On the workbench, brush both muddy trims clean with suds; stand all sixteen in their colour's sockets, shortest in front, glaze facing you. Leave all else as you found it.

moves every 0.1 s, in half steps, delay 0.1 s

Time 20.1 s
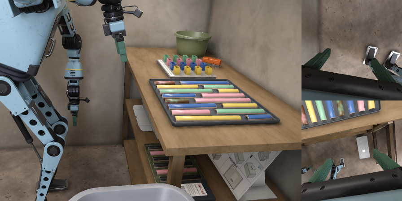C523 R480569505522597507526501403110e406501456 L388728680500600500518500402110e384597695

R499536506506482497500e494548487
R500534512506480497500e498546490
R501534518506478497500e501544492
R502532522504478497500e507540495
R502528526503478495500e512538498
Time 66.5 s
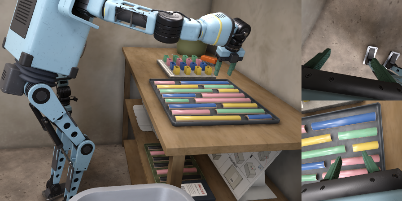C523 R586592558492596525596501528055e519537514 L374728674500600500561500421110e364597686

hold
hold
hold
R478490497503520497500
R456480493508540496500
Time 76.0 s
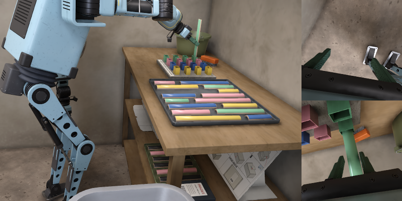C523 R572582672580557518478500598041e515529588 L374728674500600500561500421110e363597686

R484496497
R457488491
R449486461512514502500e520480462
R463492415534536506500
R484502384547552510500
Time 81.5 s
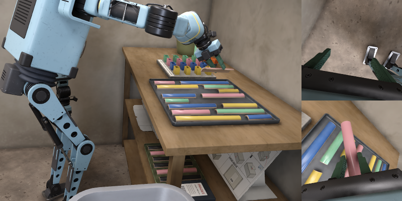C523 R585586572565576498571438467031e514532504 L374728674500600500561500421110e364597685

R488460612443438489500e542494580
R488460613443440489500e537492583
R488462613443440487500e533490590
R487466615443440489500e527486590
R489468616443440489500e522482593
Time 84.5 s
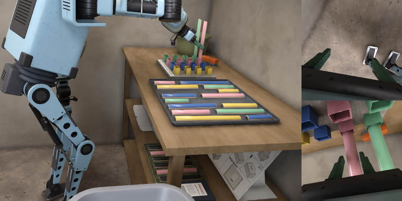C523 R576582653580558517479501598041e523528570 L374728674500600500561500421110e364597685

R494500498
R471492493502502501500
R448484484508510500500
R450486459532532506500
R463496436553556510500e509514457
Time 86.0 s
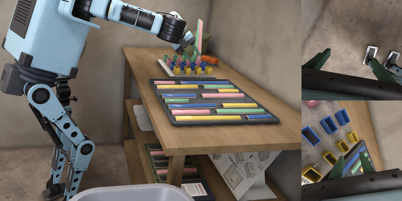C523 R564590605566575498572435475041e522543529 L374728674500600500561500421110e363597685

R499532430565568514500
R498536432565568514500
R496544438563568511500
R494548446562566511500e470498436
R491548468551554510500
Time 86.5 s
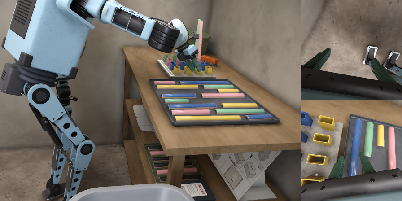C523 R563601588557582507538481409041e514545509 L374728674500600500561500421110e364597685

R492542487539540508500
R495526496522522505500
hold
hold
hold
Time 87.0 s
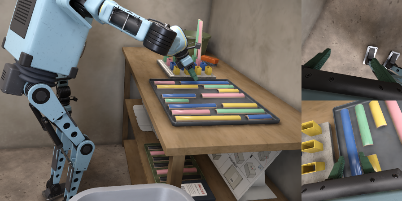C523 R561607586556582511520500402041e512547505 L374728674500600500561500421110e364597685

R524502505
R550502509
R560502510503500499500
R556504509
R548512509
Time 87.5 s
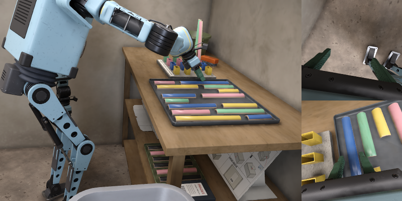C523 R573608588556582512520500402041e514548510 L374728674500600500561500421110e364597685

R537520507
R522524503
R508520500
R500512500
hold
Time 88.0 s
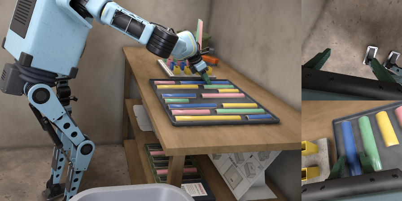C523 R578613589556582512520500402041e515551513 L374728674500600500561500421110e364597685

hold
hold
R498502499500500500460
hold
hold
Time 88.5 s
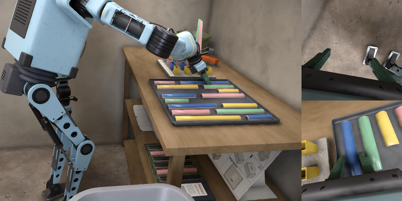C523 R578613589557582512520500402031e515551513 L374728674500600500561500421110e364597685

hold
R499496504500498500500
R501474504492490500500
R503446505480478496500e512472502
R502430513463460493500
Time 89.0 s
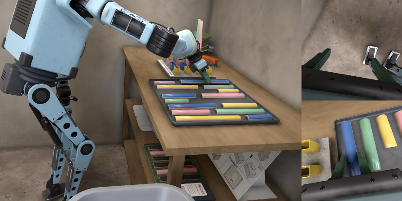C523 R578607590557582511529493405031e516548513 L374728674500600500561500421110e363597685

R501428523445444489500
R500430534437436487500
R501438536435434486500
R503444539435434486500
R503446543437434487500e519470546
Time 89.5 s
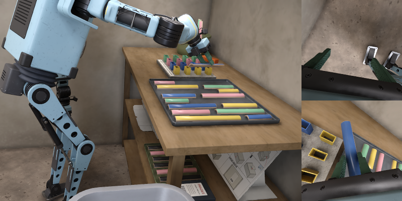C523 R579589598564577500569443455031e521542523 L374728674500600500561500421110e363597686

R503450545437436487500e517466545
R502452547435436486500
R502456549435434486500
R503458551437434487500
R502460553437434487500
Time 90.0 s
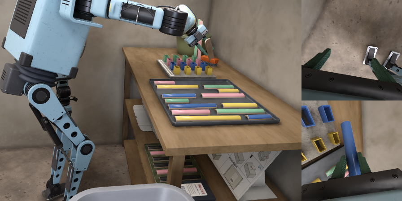C523 R580576611575567499561432539031e525533535 L374728674500600500561500421110e364597685

R501462557437434487500e508464536
R502468559437434487500
R502474561437434487500
R501482563437434487500
R502494559439436487500
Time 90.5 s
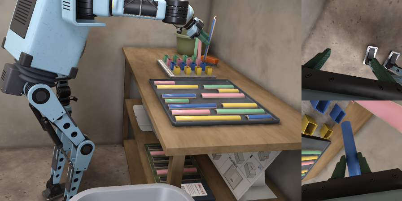C523 R580568628580559510509471595031e527525545 L374728674500600500561500421110e363597685

R502508547449448488500
R501518532463462491500e500488521
R502512515480478496500
R501504504
hold
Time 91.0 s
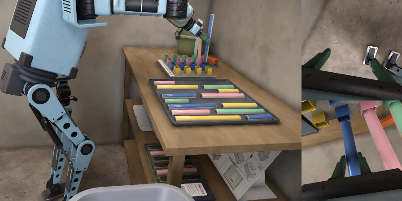C523 R581570635580557518478500598031e527522550 L374728674500600500561500421110e363597686

R498500499
R498500499
R499508497
R497520497
R498532499
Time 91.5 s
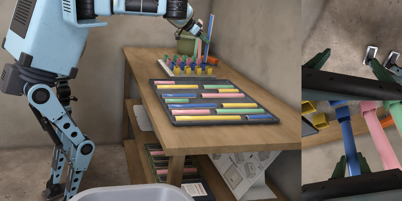C523 R580573635580558518479500598031e527523550 L374728674500600500561500421110e363598686

R500538500
R500540500
R500538500
R500524500
hold
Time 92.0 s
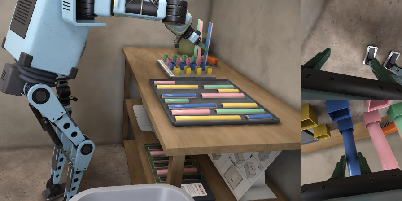C523 R580582635580558518479500598031e526528551 L374728674500600500561500421110e363598686

R500500500
hold
R500500500500500500510
hold
hold
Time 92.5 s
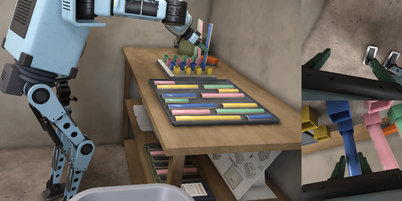C523 R580582635580558518479500598041e526528551 L374728674500600500561500421110e363597686

hold
R494500498
R471492493500502500500
R450486480506508500500
R446488444524526503500
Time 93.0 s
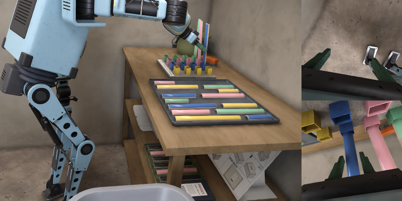C523 R574580633580557517481498598041e526528549 L374728674500600500561500421110e363598686

R456496405543544509500
R467502383550552509500e491510407
R475506377550552509500
R479508378548550509500
R482510377548550508500
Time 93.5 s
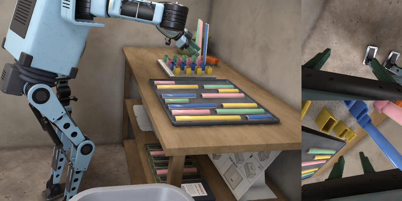C523 R565581603580559507526456586041e523531523 L374728674500600500561500421110e364597685

R484510378548552509500
R484512378547552510500
R485514378550550509500
R485514378550550509500
R485514380550552509500
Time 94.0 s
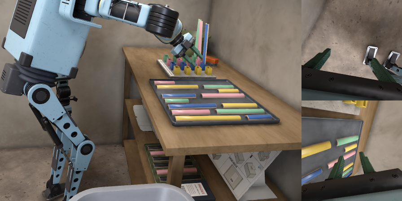C523 R561584569575566498562430536041e509530495 L374728674500600500561500421110e363597685

R485514380550552509500
R484516382550550509500
R484518382550550509500
R484520382550552509500e406472437
R486520383550550509500e402476444
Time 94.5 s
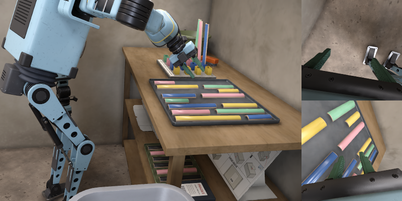C523 R557589536567574497570435469041e485521474 L374728674500600500561500421110e363597685

R484522384550550509500e405480456
R484522384548550509500e412482466
R482526388548548509500e420488475
R483530388548548509500e430490482
R481538392548548509500e445494489
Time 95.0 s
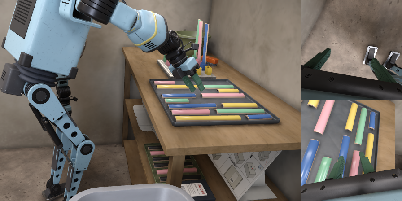C523 R552596504560580503546469417041e461517465 L374728674500600500561500421110e363598686

R480542402546546508500e461494492
R483540428537538507500e478500495
R484538457528528504500
R489526482516516503500
hold
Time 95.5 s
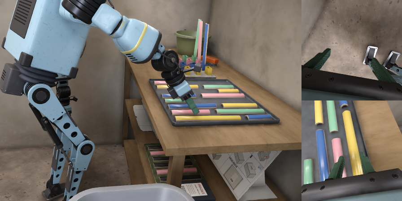C523 R548606487557582510518500402041e455517464 L374728673500600500561500421110e364597685

R500500500
hold
R506500502
R528502504
R551506505499498502500
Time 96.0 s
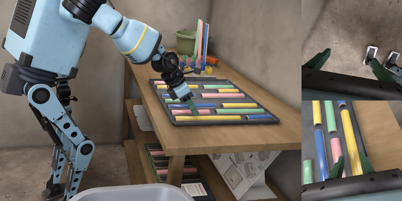C523 R550606488557582510517500402041e458517464 L374728674500600500561500421110e364597685

R563508507499496502500
R563508507
R552514508498498499500
R540522506
R524524503
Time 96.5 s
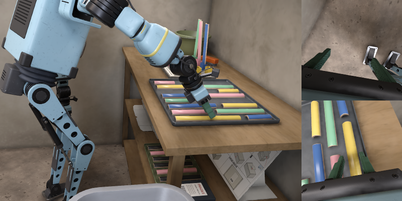C523 R565610490556582511520499402041e473519468 L374728674500600500561500421110e364597685

R508520500
R500510500
hold
hold
hold
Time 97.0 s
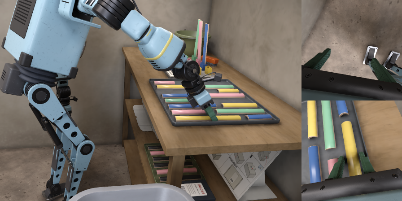C523 R566613490556582510520499402041e475520469 L374728674500600500561500421110e364597685

R500502500500500500460
hold
hold
hold
R500484500496496501500e489500496
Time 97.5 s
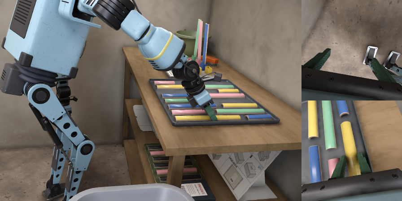C523 R566613490556582511520499402031e475520469 L374728674500600500561500421110e364597685

R502454507486486498500e478494491 Le499500502
R505432537472472496500e480492492
R509426572456456493500
R514434596447446490500
R517440608445442489500
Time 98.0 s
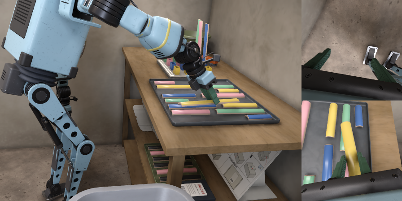C523 R568597504558581503548468418031e474518469 L374728674500600500561500421110e364597685

R517448614445442489500
R518454617445442489500
R518456617445442489500
R518460619442442490500
R519462621443440489500
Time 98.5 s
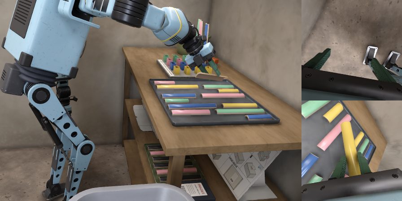C523 R573584536567574496572433482031e491522478 L374728674500600500561500421110e364597685

R519464621443440489500
R519466621443440489500
R518468623443440489500
R518470625443440489500e566518579
R518472625445442489500e561510586
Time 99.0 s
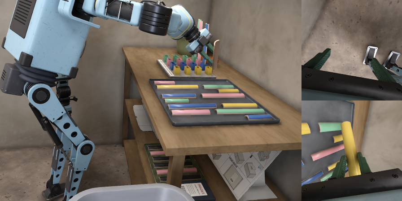C523 R578574570577564500552438558031e510529497 L374728673500600500561500421110e364597685

R518472625445442489500e554504588
R517476627445440489500
R517484627445440489500
R517488627445442489500
R514496609450448491500
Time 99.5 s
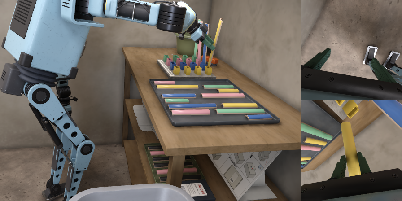C523 R582569605580558511502479598031e523529523 L374728674500600500561500421110e363597685

R511508581459456491500
R507512544473470494500
R502508515
R499502502498496499500
hold
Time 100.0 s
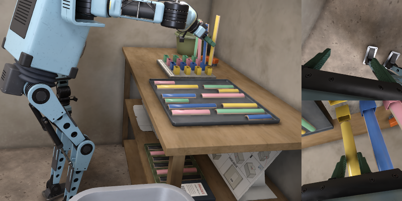C523 R584570617580558517478501598031e525529532 L374728674500600500561500421110e364597685

hold
R501512498502502501500
R501524496
R501534498e499508502
R500538500e499508502
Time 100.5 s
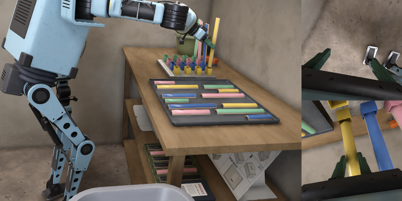C523 R584575617580558517479500598031e525530532 L374728674500600500561500421110e364597685

R500540500
R500540500
R500526500
hold
hold
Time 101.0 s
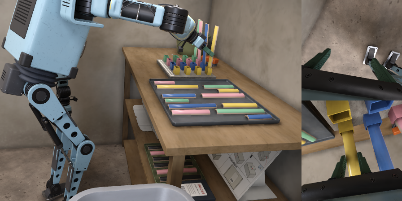C523 R584583617580558517479500598031e525533533 L374728674500600500561500421110e363597685

R501500498500500500510
hold
hold
hold
R494498500
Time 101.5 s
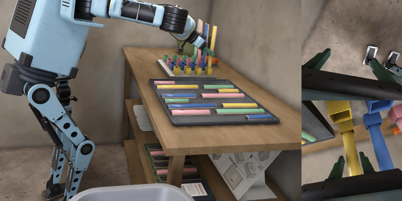C523 R584583617580558517479500598041e525533533 L374728674500600500561500421110e364597685

R471492493502502501500
R448484480510510501500
R453488441532532506500
R473498404553556510500
R495508381563568511500
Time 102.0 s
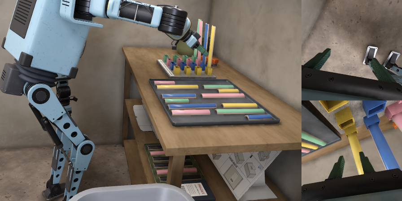C523 R575580604580558512503476597041e522534521 L374728674500600500561500421110e363597685

R508514375565568512500
R513516376565568512500
R517518378565568512500
R520520381567568513500
R520520381567568513500
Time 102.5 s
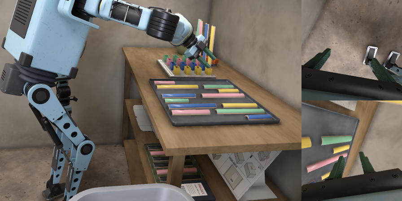C523 R579585570576565499558432545041e511533499 L374728674500600500561500421110e363597685

R520522383565568514500
R521522385565568514500
R523524386565568512500
R523528386565568512500
R522530388567568513500
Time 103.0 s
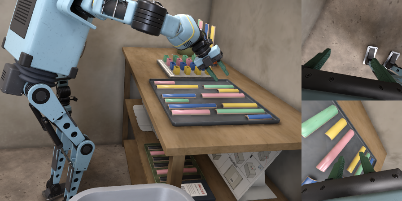C523 R585592538565576498568441457041e499526485 L374728674500600500561500421110e363597685

R522532388567568513500
R522540389565566512500
R519544397562564511500
R512542426551554510500
R505538458537538507500
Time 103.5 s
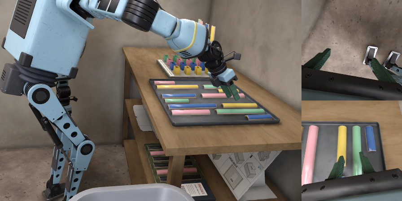C523 R590604510557582508527490404041e494523480 L374728674500600500561500421110e364597685

R501524484520520504500
R499508496
R497502501500500500500
R499500502500500500500
hold
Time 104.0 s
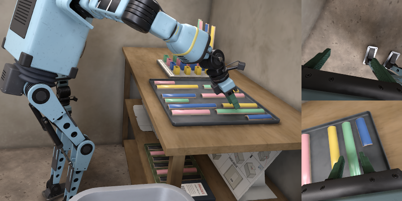C523 R590607508556582510518499402041e495523481 L374728674500600500561500421110e363597685

hold
R500500500
R510504503
R529510507499498502500
R539516510497498501500
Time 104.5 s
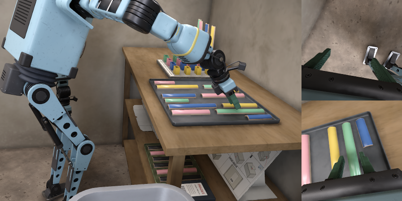C523 R593608509556582510519499402041e497526482 L374728674500600500561500421110e364597685

R529522507
R516524503
R504522499
R500516500
hold
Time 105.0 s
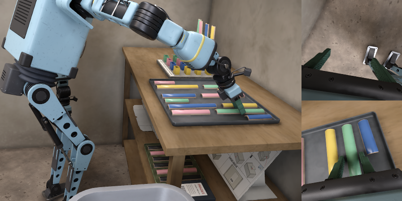C523 R597613510556583510519499402041e501530486 L374728674500600500561500421110e364597685

R500502500
hold
hold
R500502500500500500460
hold
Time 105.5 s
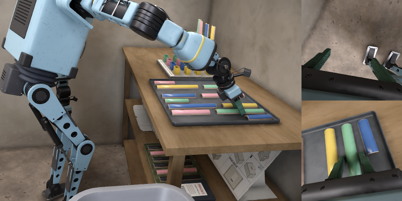C523 R597613510556582510519499402037e501530486 L374728674500600500561500421110e364597685

hold
hold
R500486500496496499500
R494458505488490498500
R484436531478478497500
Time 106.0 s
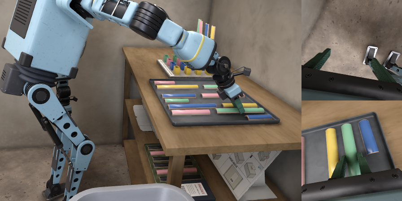C523 R597609511556582509523495403031e500528485 L374728673500600500561500421110e364597685

R469432566466464494500
R464438589459456491500
R463446599456456493500
R463456606456456493500
R464462608456454493500
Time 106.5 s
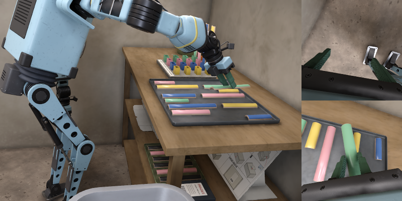C523 R587593534560580501555459427031e499525484 L374728674500600500561500421110e364597685

R464464610456454493500
R464466610456456493500
R466470611456456493500e543524549
R467472613456454493500
R466470615456454493500
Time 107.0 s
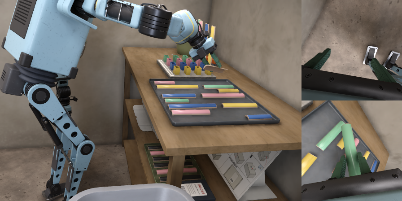C523 R577583565568574496572433480031e509532496 L374728674500600500561500420110e363598686

R466474615456454493500
R468476616456454493500
R468478616456454493500
R468478616457454491500e537504595
R470478616457454491500e532496600
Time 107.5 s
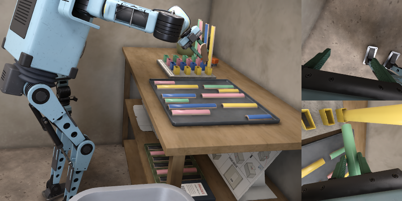C523 R568576597575566498561432540031e521537520 L374728674500600500561500421110e363598686

R471480619456454493500e526494604
R471484621456454493500e519490607
R471484621459454491500
R473484621459454491500
R477490621458454493500
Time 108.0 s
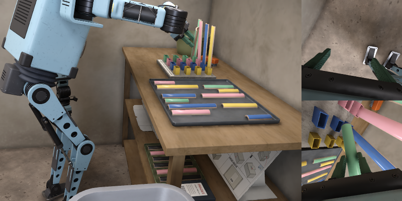C523 R560571630580560505528455585031e526534550 L374728674500600500561500421110e364597685

R479490623458454493500
R483496622459456491500
R489502622461456492500e474476603
R498508606464460493500
R507514578472468496500
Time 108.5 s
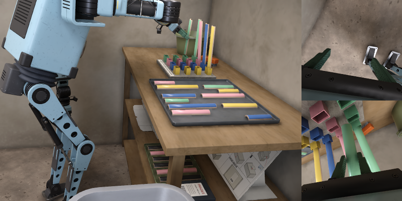C523 R556571663580558515488492599031e520529578 L374728674500600500561500421110e364597685

R511516545482478497500
R507508517
hold
R501502498500500500500
hold
